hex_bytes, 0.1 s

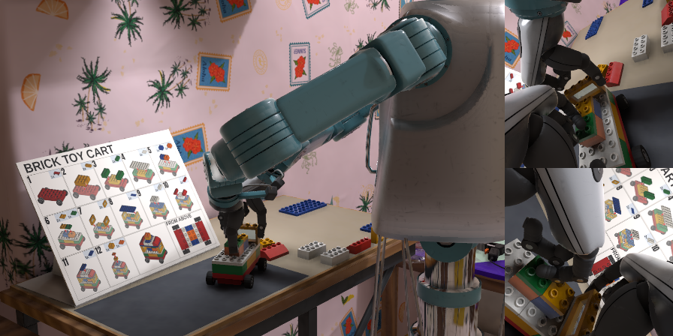R -31 492 1490, 5 99 15, -94 -1 34, 39, tips 15 9 124, 18 81 125, 6 45 62. L -48 496 1392, -1 100 2, 4 2 -100, 28, tips 16 -17 107, 16 -76 108, 6 -44 74. Base. Camera 585, -1 23 97, 100 2 0

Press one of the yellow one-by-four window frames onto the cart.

7FA7FC7E0800800800C1F7DC7FE806800800800800800800800800800800800800B30800800800800800800800800800800800800
